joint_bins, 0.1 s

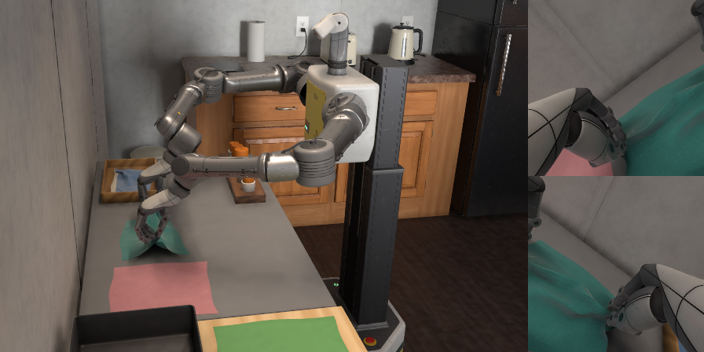R joints 94 9 -84 59 -120 69 -102, 683 181 61, 1 0 -100, 100 0 1, 0, tips 18 47 135, 26 58 136, 5 52 135, -11 51 131. L joints 59 75 -61 90 -114 49 -143, 690 377 61, 4 1 -100, -100 0 -4, 0, tips 17 -43 134, 24 -57 133, 5 -53 130, -11 -73 132. Torso joints 640. Base. Camera 728 1896 853, -21 -90 -38, -98 21 3

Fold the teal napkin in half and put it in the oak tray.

129 128 128 129 128 129 128 0 128 128 128 128 128 128 128 128 128 128 128 128 129 128 128 128 128 129 128 0 128 128 128 128 128 128 128 128 128 128 128 128 128 128 128 128
